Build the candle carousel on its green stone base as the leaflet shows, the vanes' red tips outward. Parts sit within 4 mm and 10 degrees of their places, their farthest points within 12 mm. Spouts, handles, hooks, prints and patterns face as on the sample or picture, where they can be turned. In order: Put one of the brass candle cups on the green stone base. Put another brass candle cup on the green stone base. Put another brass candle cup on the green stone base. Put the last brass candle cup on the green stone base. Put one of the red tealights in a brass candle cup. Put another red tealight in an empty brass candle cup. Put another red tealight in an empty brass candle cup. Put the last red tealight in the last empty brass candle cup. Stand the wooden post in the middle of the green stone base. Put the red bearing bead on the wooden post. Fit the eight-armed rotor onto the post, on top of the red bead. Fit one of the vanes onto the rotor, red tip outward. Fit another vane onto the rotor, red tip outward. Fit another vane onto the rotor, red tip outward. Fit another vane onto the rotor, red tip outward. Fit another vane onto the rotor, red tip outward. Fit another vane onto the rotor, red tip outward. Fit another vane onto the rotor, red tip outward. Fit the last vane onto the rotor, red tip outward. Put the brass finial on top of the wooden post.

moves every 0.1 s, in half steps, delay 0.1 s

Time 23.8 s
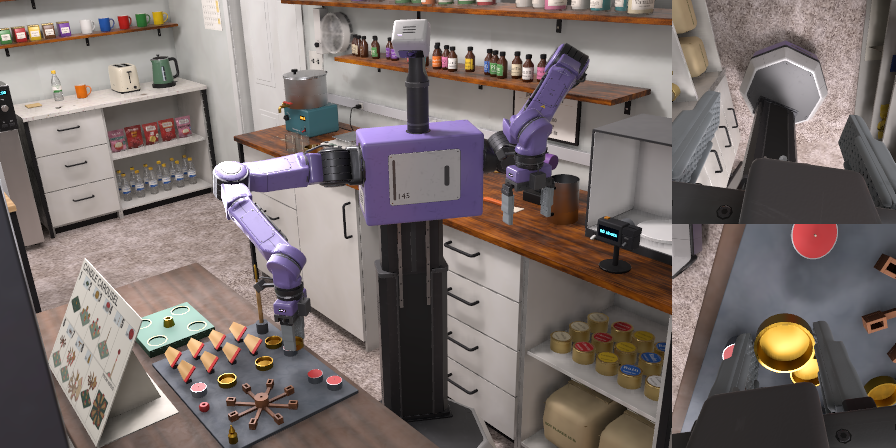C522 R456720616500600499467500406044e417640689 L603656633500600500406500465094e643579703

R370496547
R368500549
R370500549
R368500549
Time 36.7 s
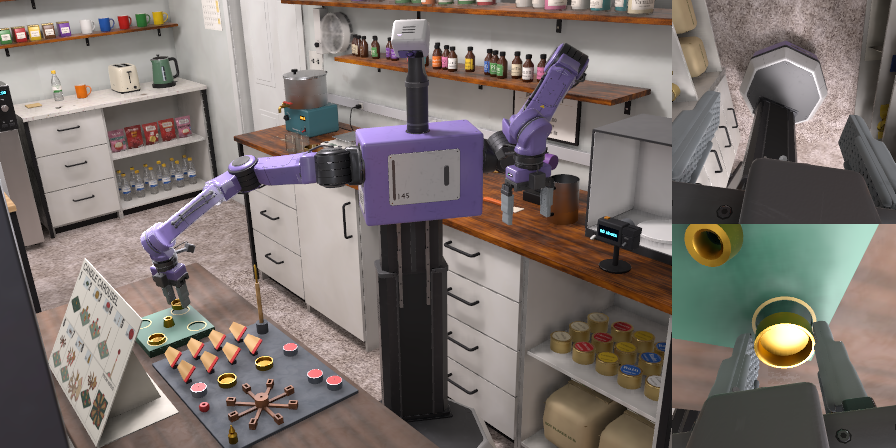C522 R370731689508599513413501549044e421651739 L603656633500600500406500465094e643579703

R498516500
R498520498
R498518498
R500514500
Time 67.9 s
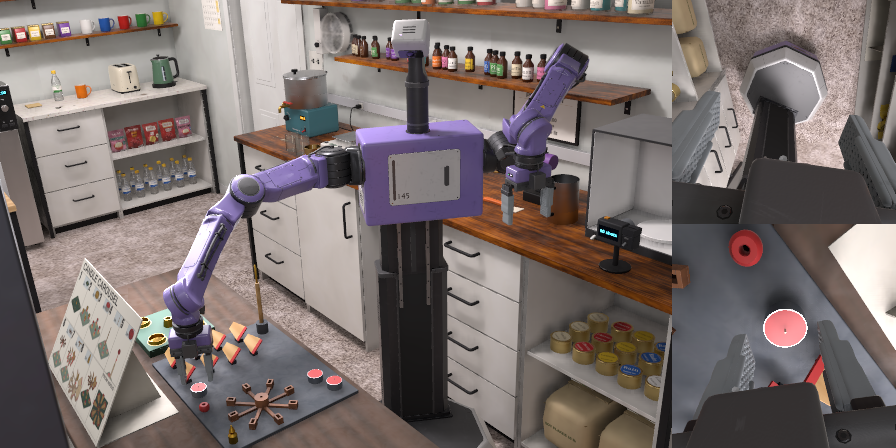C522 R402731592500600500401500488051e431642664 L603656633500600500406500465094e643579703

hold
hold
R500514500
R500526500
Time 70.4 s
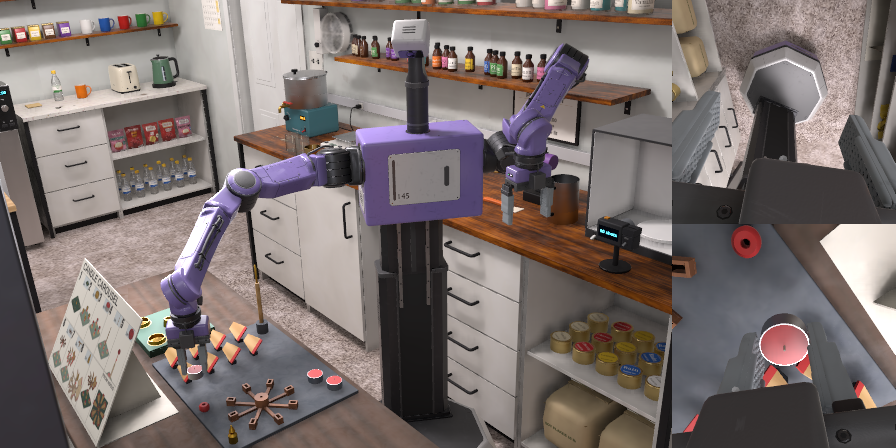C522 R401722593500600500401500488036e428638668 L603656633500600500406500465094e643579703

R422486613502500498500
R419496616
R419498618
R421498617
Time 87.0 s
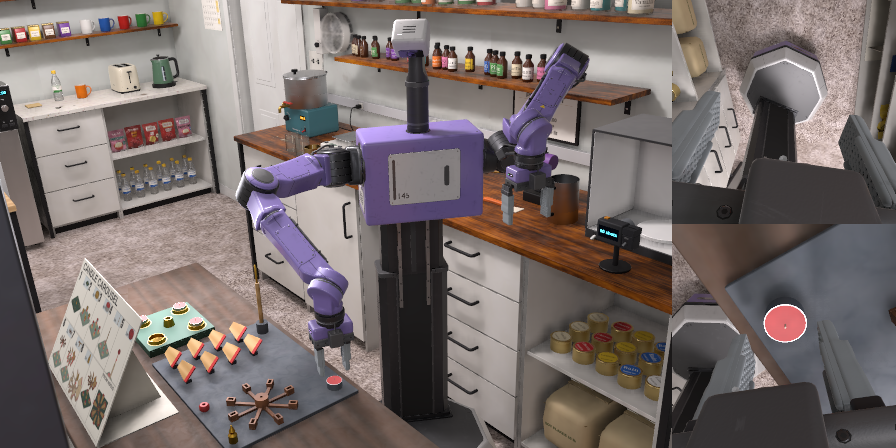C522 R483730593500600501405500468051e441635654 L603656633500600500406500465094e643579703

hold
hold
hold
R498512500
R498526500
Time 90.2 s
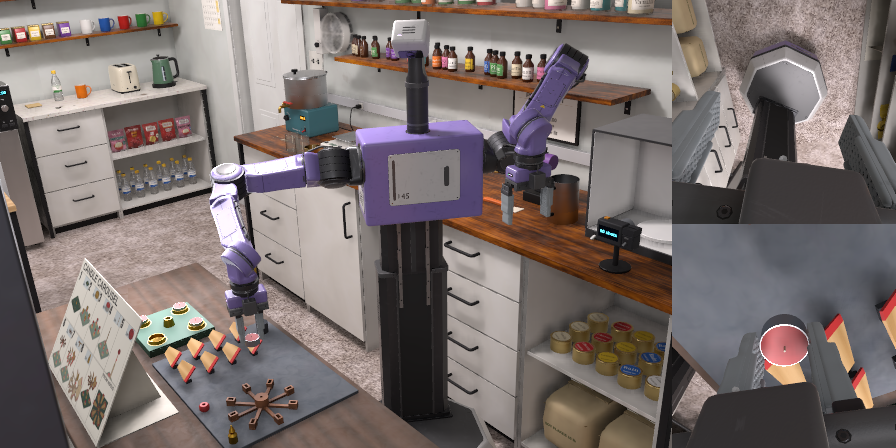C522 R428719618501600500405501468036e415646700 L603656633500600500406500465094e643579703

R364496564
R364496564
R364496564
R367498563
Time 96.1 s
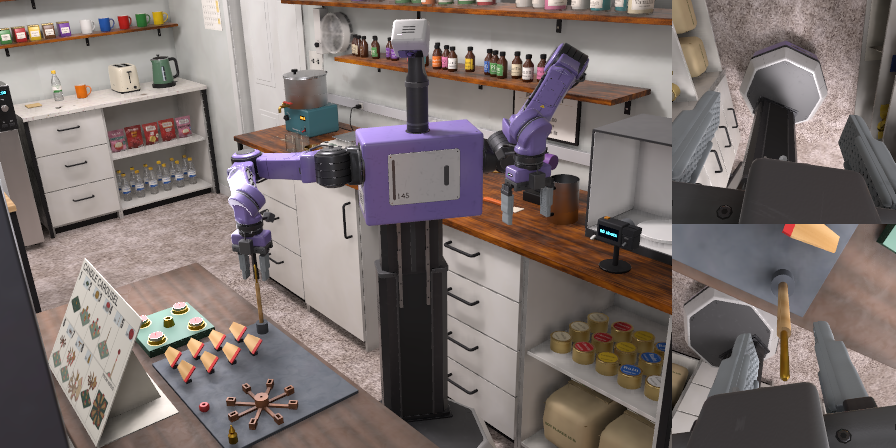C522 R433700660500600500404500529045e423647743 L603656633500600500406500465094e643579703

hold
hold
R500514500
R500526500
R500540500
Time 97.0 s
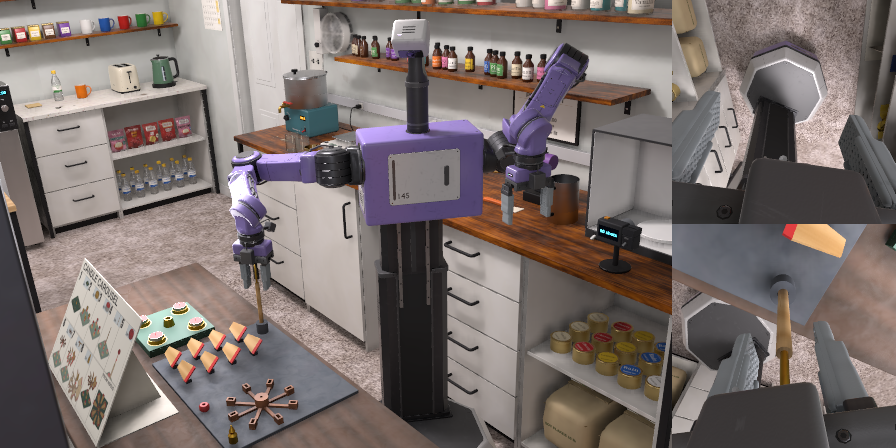C522 R433708660500600500404500529045e423649743 L603656633500600500406500465094e643579703

hold
hold
hold
R500500500500500498460
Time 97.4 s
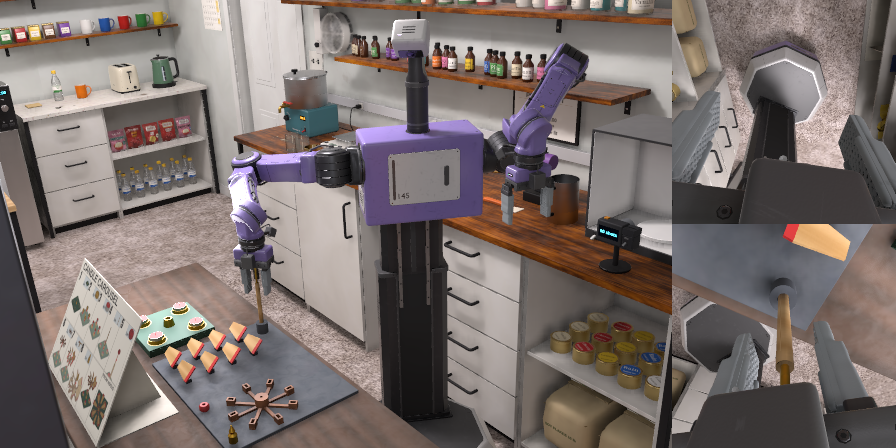C522 R433710660500600500404500529045e423649743 L603656633500600500406500465094e643579703

R500500500500500498460
R500500500500500500469
hold
hold
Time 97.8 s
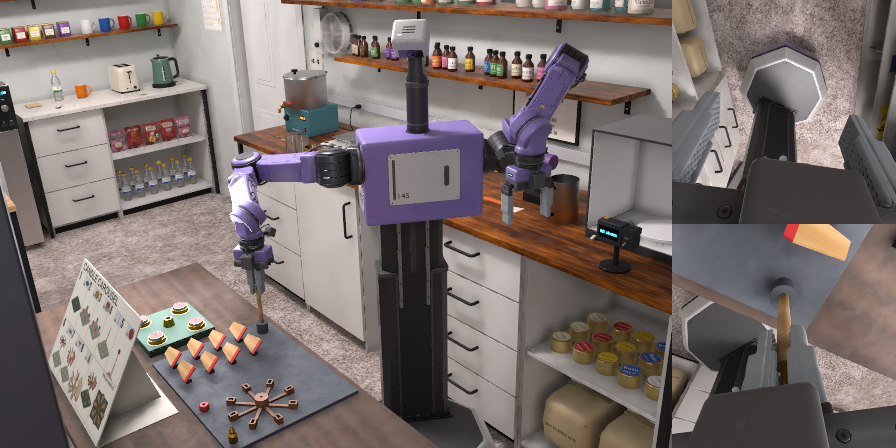C522 R433710660500600500404500529011e423649743 L603656633500600500406500465094e643579703

hold
R500484500
R500470500e500498498
R500454500e500496500
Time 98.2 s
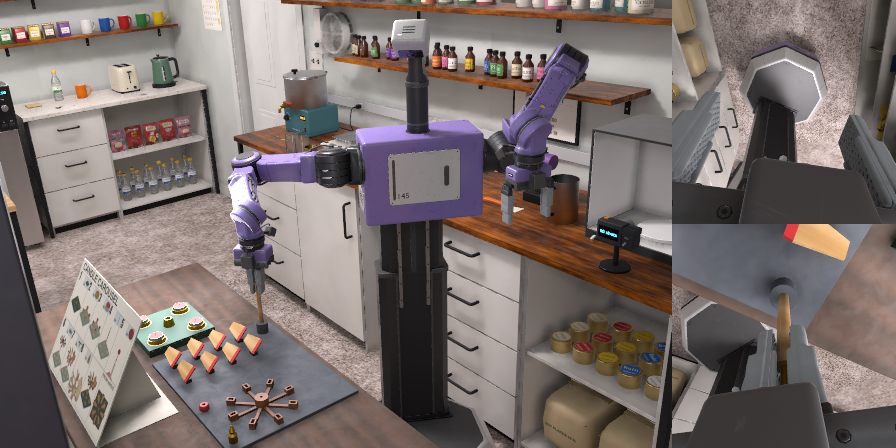C522 R433708660500600500404500529011e423649743 L603656633500600500406500465094e643579703

R498448500e500496502
R483446503
R462448505
R429460510
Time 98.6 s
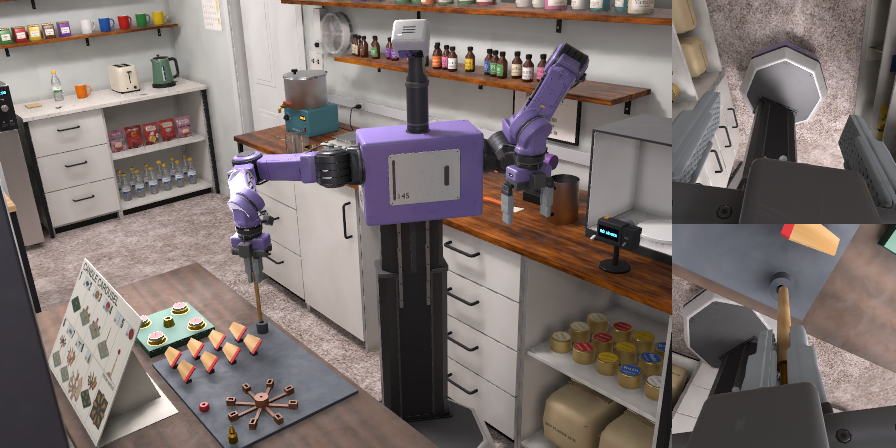C522 R430699660500600500404500529011e423648744 L603656633500600500406500465094e643579703

R399472514
R378484518
R368488518e502514500
R366490518e499516496
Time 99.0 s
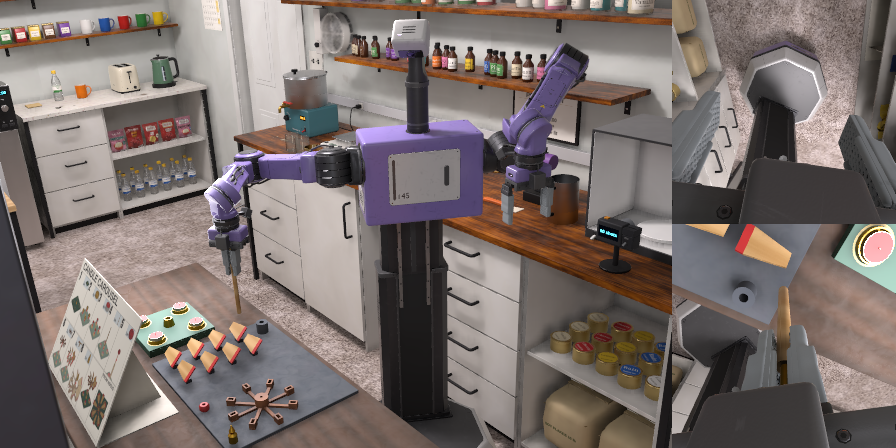C522 R412695663501600500404501529011e424648746 L603656633500600500406500465094e643579703

R366490518500500502500e495516487
R366488518e490514478
R366488518
R368490518499500504500
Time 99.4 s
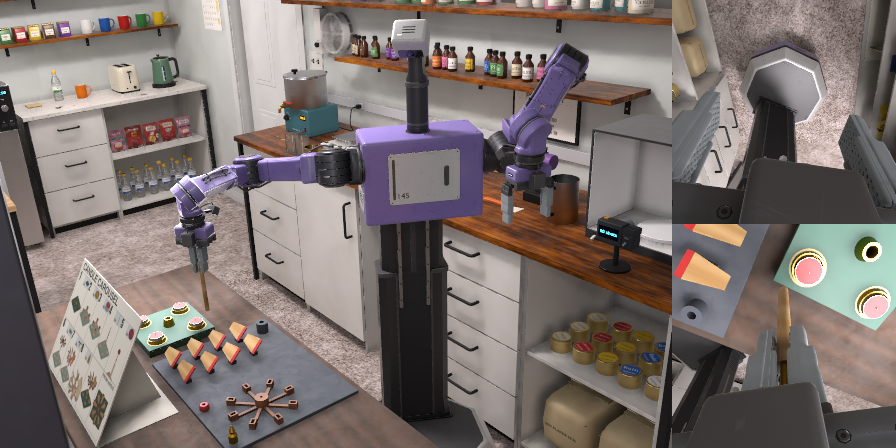C522 R390693666501600500404501529011e423651742 L603656633500600500406500465094e643579703

R372492517
R387502516
R405514513
R439524508500500502500
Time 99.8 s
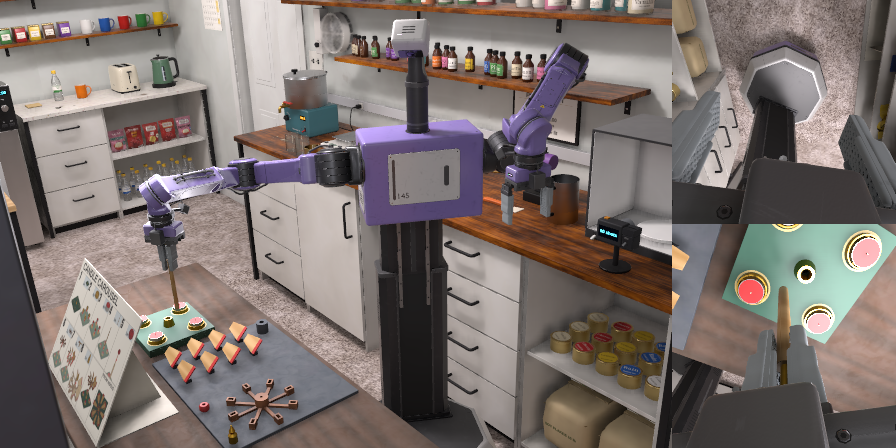C522 R372693668500600499404501529011e420651737 L603656633500600500406500465094e643579703

R469528504
R490522500
R498512500
hold
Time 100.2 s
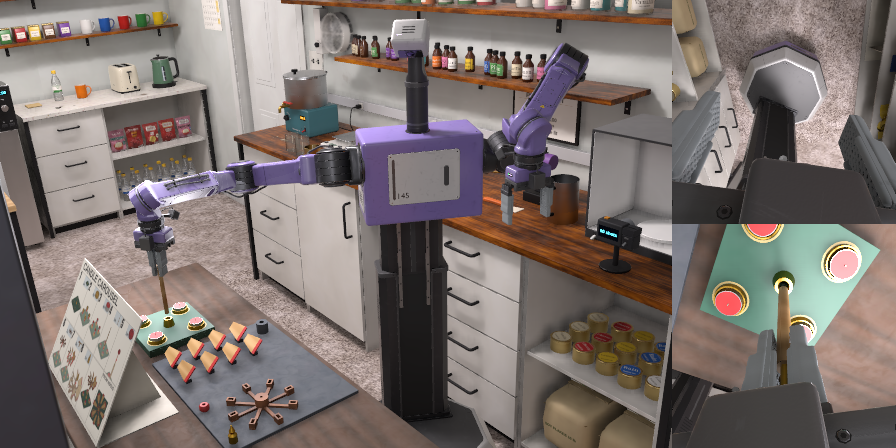C522 R366697669500600499404500529011e419652734 L603656633500600500406500465094e643579703

hold
hold
R500510500e502510500
R500518500e504516501
R500524500e502516498
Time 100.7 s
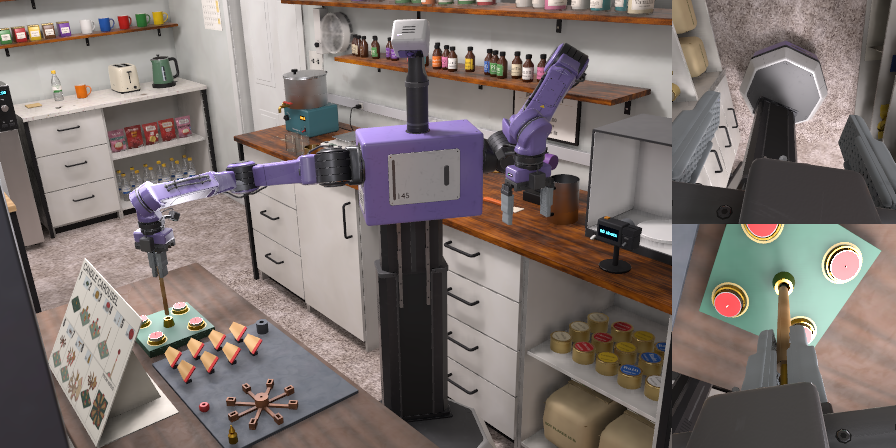C522 R366698669500600499404500529011e419652734 L603656633500600500406500465094e643579703

R500522500e502510500
R500522500
R500520500
R500516500
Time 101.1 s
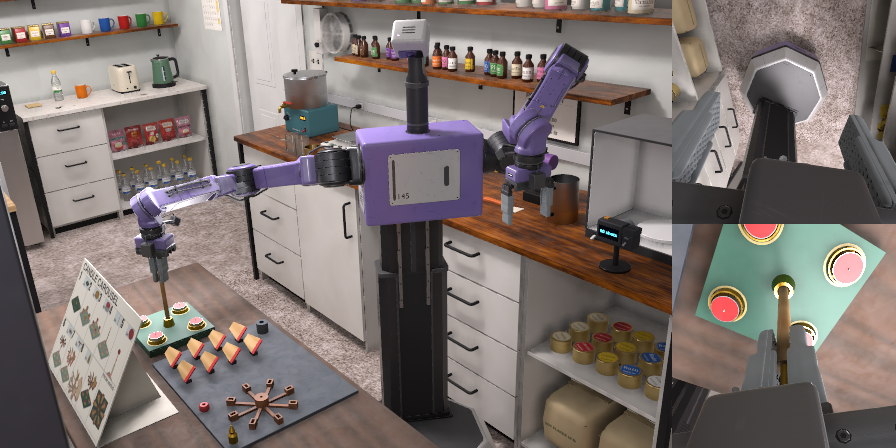C522 R366702669499600499404500529011e420654734 L603656633500600500406500465094e643579703

hold
hold
hold
R498522500
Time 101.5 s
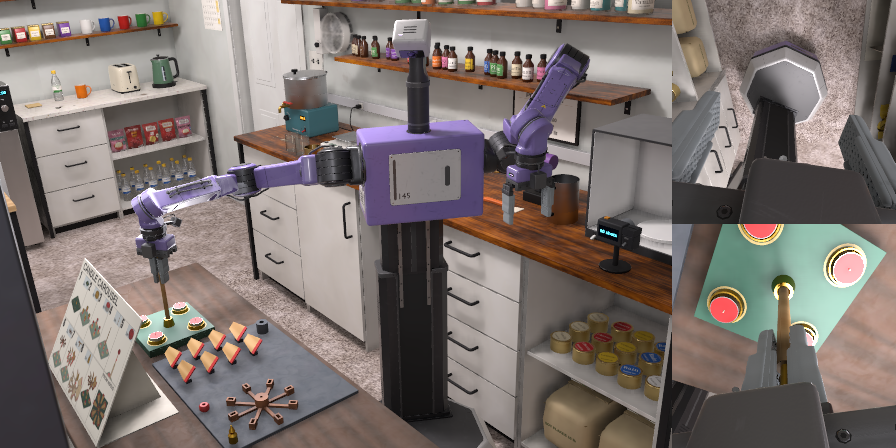C522 R366702669499600499404499529011e420655734 L603656633500600500406500465094e643579703

R498534500
R498544500
R498548500
R498544500
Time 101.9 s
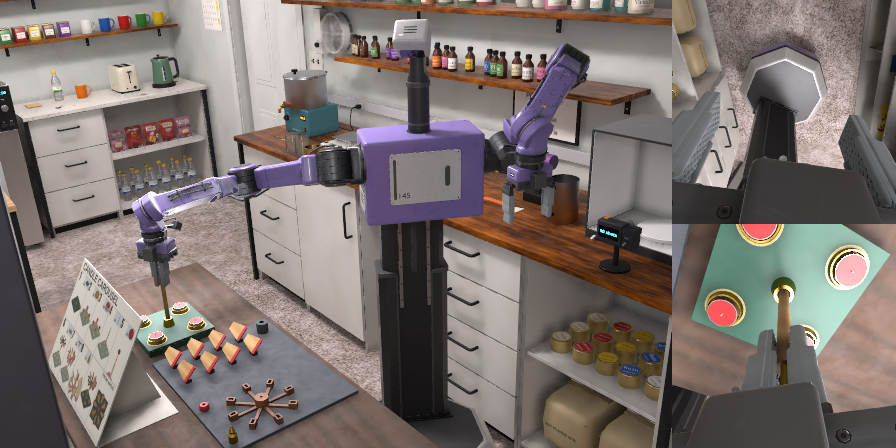C522 R367706669499600499404499529011e420655734 L604656633500600500406500465094e643579703

R498540500
R498534502
R498532502
hold
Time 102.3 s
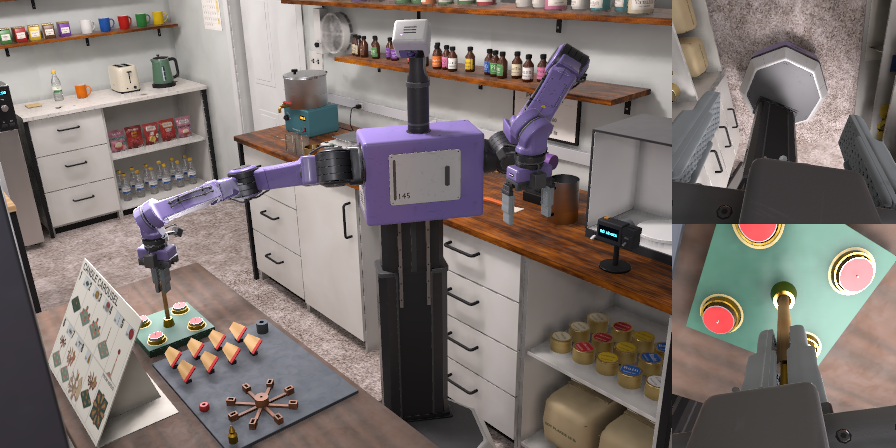C522 R367710669499600499404499529011e420656734 L604656633500600500406500465094e643579703

hold
R498518500
R496512499
R496504499
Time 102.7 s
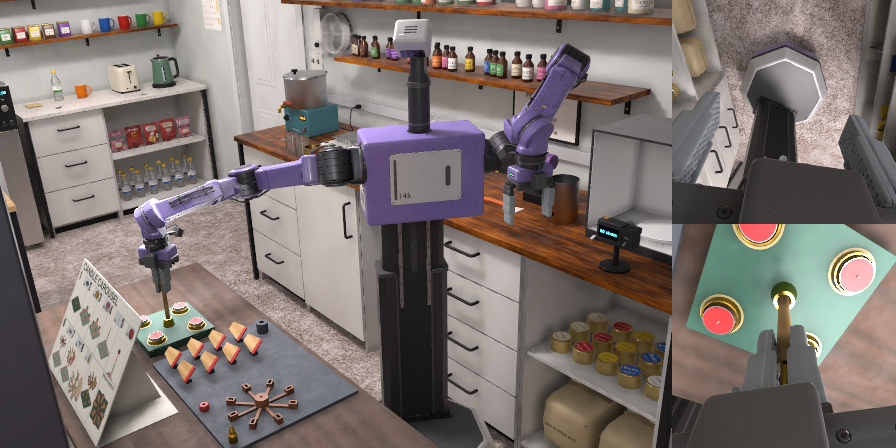C522 R367710669499600499404499529011e420656734 L604656633500600500406500465094e643579703

R498500500
R498498500
hold
hold
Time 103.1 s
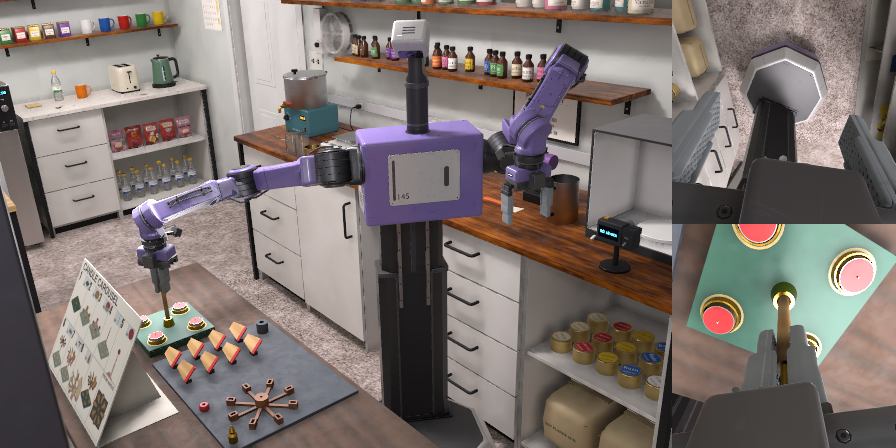C522 R366710669500600499404500529011e420656734 L603656633500600500406500465094e643580703

hold
hold
R500498500500500502526
hold
hold
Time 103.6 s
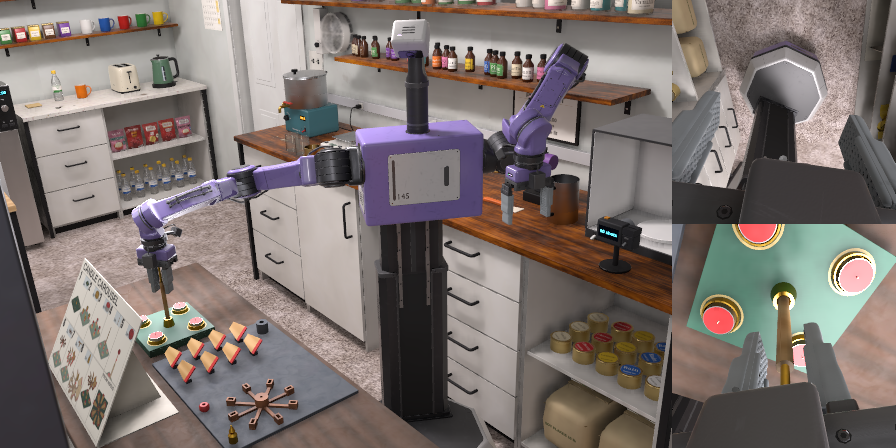C522 R366709669499600499404500529037e420656734 L603656633500600500406500465094e643579703

hold
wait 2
R502484500
R502466500e500498500
R502444500
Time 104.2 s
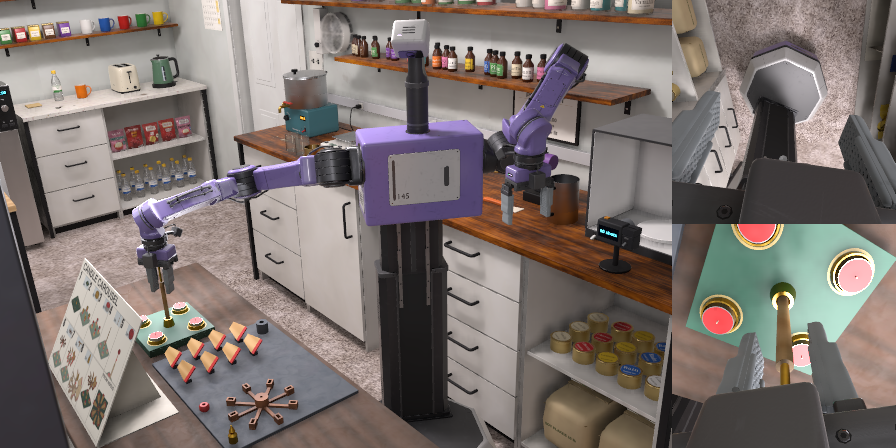C522 R366709669499600499404499529037e420656734 L603656633500600500406500465094e643579703

R500430500
R500422500
R500420500
R500418500
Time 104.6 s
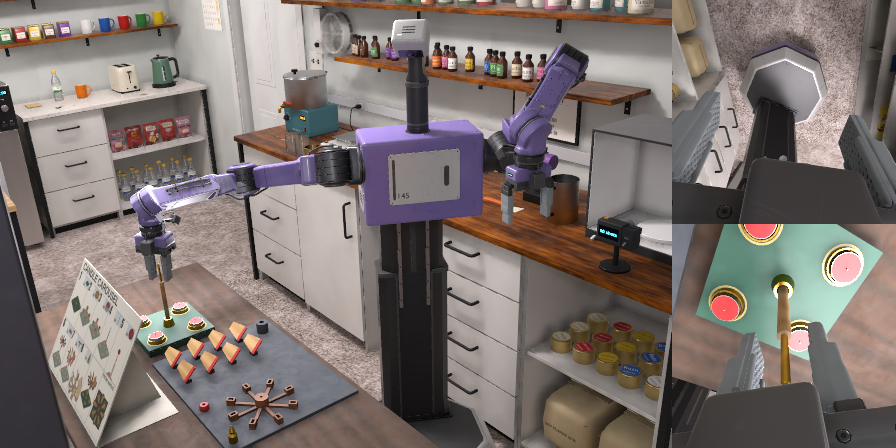C522 R366697669499600499404499529037e419652734 L603656633500600500406500465094e643579703

R500412500
R500400500e491470484
R500390500
R500392500
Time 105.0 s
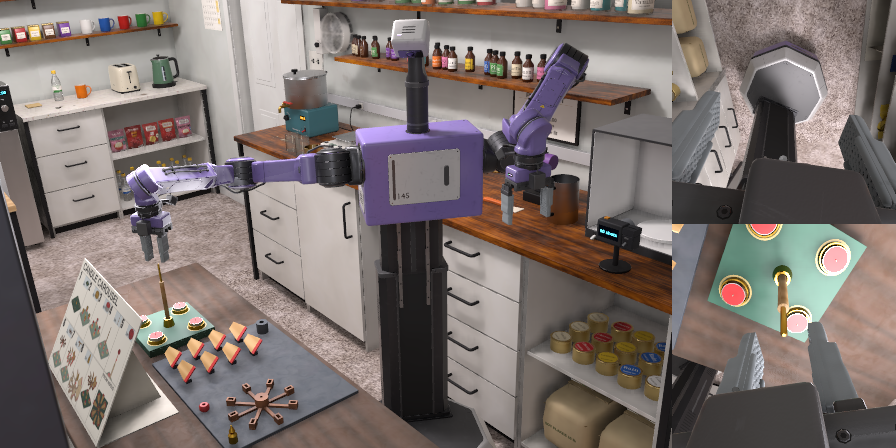C522 R366682669499600499404499529037e418647732 L603656633500600500406500465094e643579703

R500406498
R500428500
R500450500
R500472500
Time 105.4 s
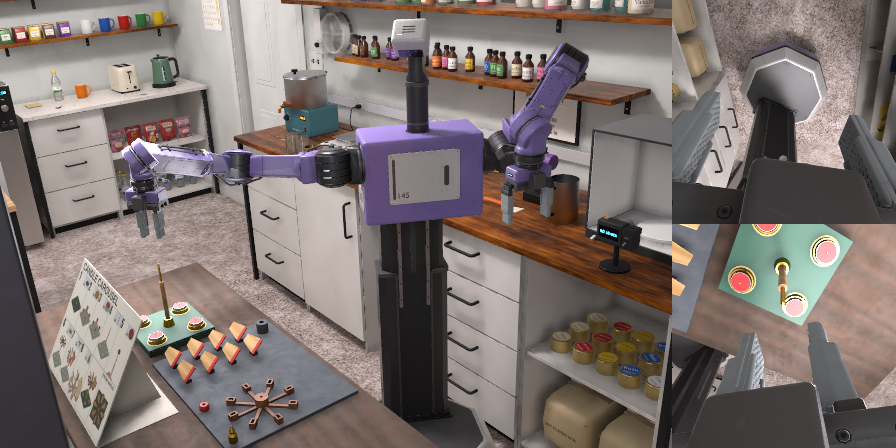C522 R366666669499600499404499529037e417640730 L603656633500600500406500465094e643579703

hold
hold
hold
hold
B506500500
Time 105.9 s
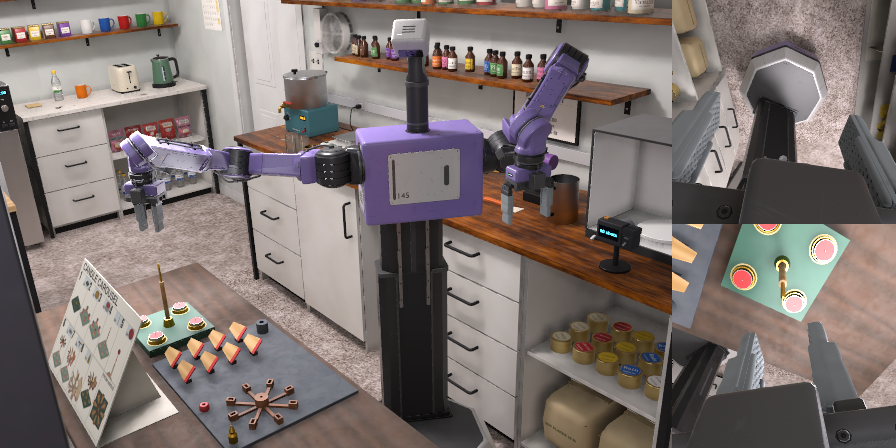C522 R366664669499600499404499529037e417640729 L603656633500600500406500465094e643579703

B516500500
B528500500
B539500500
R502502488 B548500500
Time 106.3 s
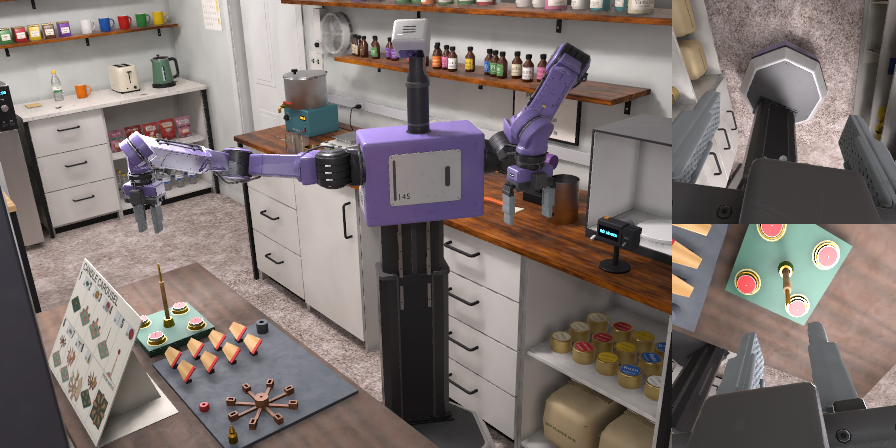C522 R367664662499600498404500529037e418640719 L604655626500600500406500465094e644579693

B556500500
B562500500
B566500499
B568500499
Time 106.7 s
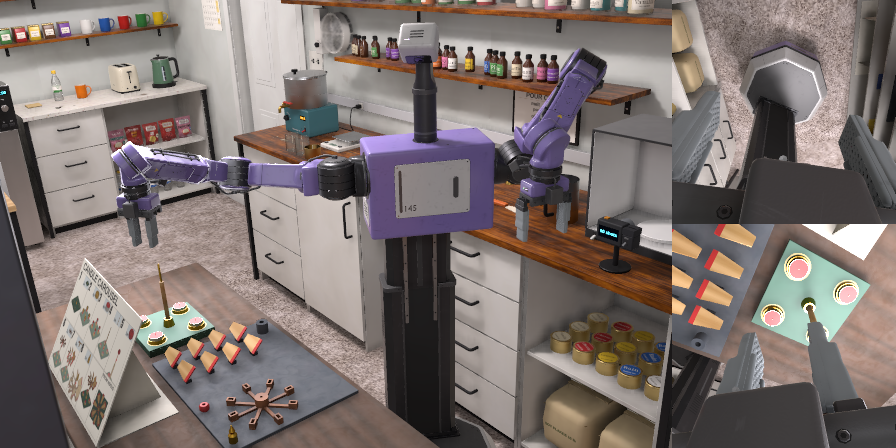C522 R370664637499600499404500529037e421640694 L606656601500600500406500465094e647579667

B568500500
B566500500
B561500500
B555500500
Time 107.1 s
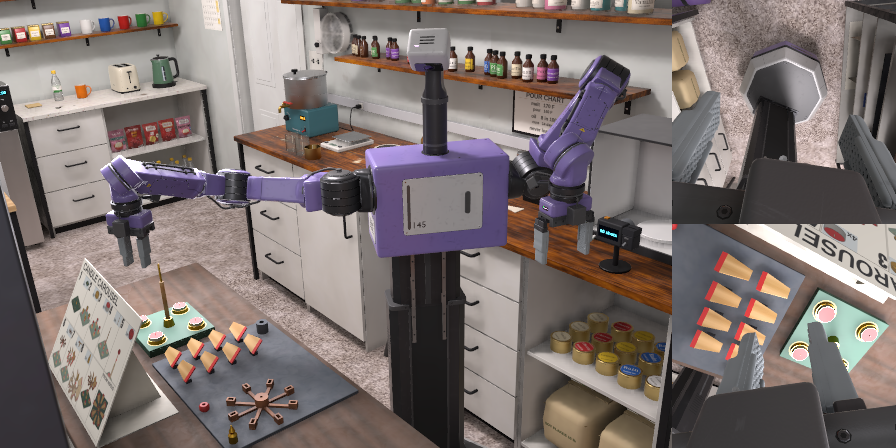C522 R372664608499600499404499530037e423640666 L609656572500600501406500465094e649579640

B547500500
B537500500
B526500500
B515500500
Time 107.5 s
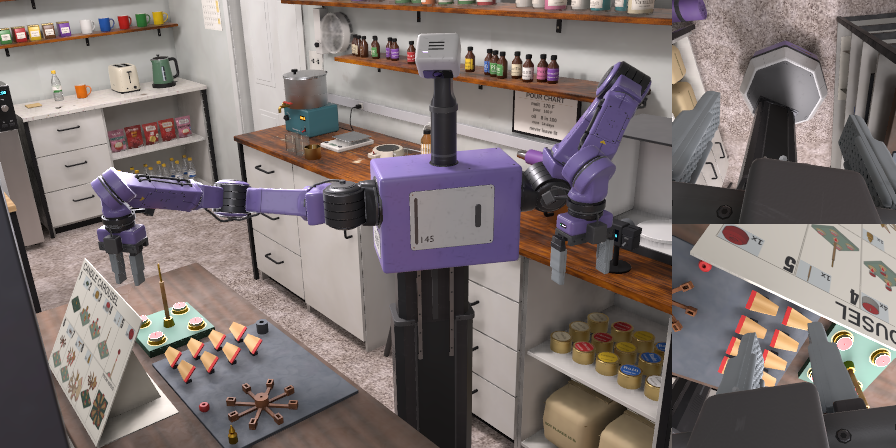C522 R374664590499600499404499530037e425640650 L611656553500600501406500465094e651579623

R500498508498500500500 B505500497
B500500490
B499500478
R497500504 B500500466
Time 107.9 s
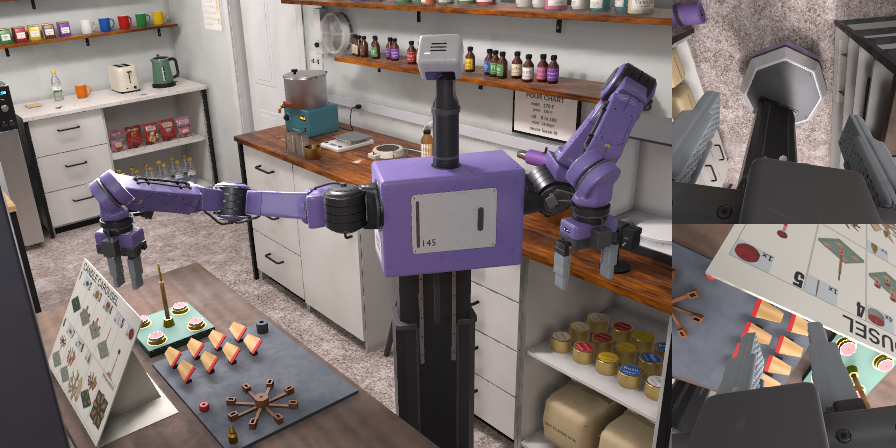C522 R374664591499600499405500531037e425640652 L610656551500600500406500467094e650579619

R498502500 B500500455
R498502500 L497502495 B500500445
B500500436
R499498506 L497498504 B500500430
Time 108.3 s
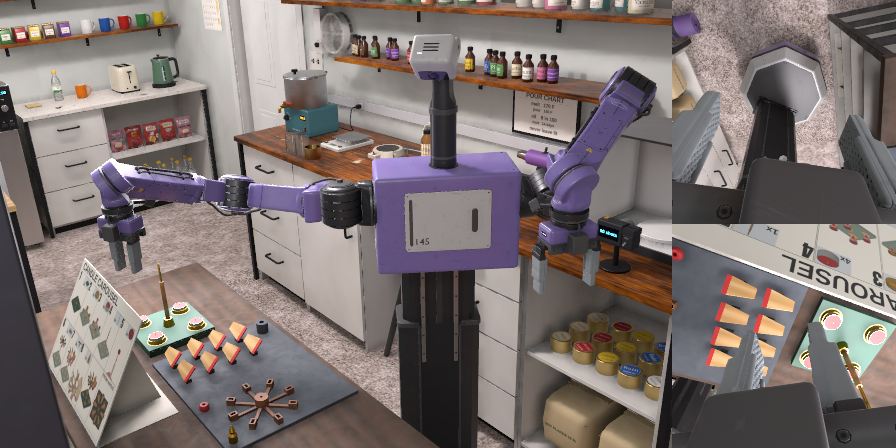C522 R367664617499600499410500544037e427640672 L594656543500600501402500481094e644579605

B500500425
R499500504 B500500421
B500500419
L500500498 B500500420
